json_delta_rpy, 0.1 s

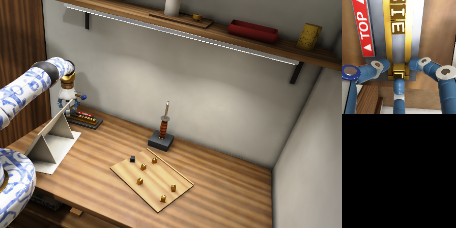R 603 339 43, 1 1 -100, -99 14 0, 31, tips 0 -25 147, 21 13 147, -18 11 146. Base. Camera -107 -688 801, 75 43 -50, 57 -80 17

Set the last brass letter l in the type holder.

{"arm": {"position": {"x": 1.8, "y": -5.2, "z": 0.4}, "grip": 0.24}}
